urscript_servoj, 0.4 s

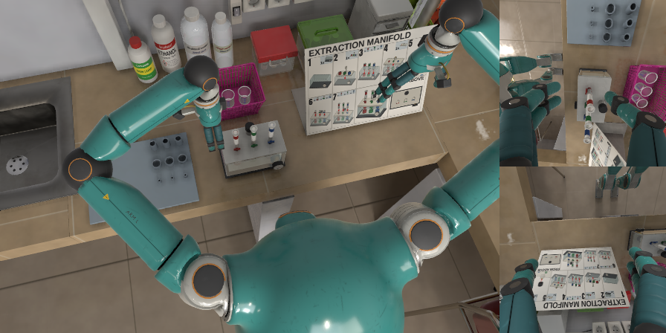R joints 133 94 -75 103 121 -115 -45, 386 -333 386, 0 1 -100, 0 100 1, 126, tips 0 -75 146, 12 74 147, -12 74 147. L joints 119 66 -70 105 -66 100 69, 436 148 276, -5 -1 -100, 100 0 -5, 63, tips 0 41 146, 12 -40 147, -12 -39 147. Torso joints 434. Base. Camera -47 169 1156, 38 -10 -92, -23 -97 1
servoj([2.3210, 1.6390, -1.3053, 1.7924, 2.1183, -2.0091, -0.7775]) # right
rq_move(0) # right
set_thumb([0.000, -0.075, 0.146]) # right
set_index([0.012, 0.074, 0.147]) # right
set_middle([-0.012, 0.074, 0.147]) # right
servoj([2.0707, 1.1465, -1.2149, 1.8353, -1.1484, 1.7510, 1.2042]) # left
rq_move(127) # left
set_thumb([0.000, 0.041, 0.146]) # left
set_index([0.012, -0.040, 0.147]) # left
set_middle([-0.012, -0.039, 0.147]) # left
set_torso([0.434])
set_base([0.000, 0.000, 0.0000])

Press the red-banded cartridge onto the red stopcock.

servoj([2.3275, 1.6384, -1.3019, 1.7891, 2.1189, -2.0155, -0.7762]) # right
servoj([2.0875, 1.2596, -1.2268, 1.8880, -1.1077, 1.7682, 1.1536]) # left
rq_move(114) # left
set_thumb([0.000, 0.043, 0.146]) # left
set_index([0.012, -0.043, 0.147]) # left
set_middle([-0.012, -0.043, 0.147]) # left
set_torso([0.433])
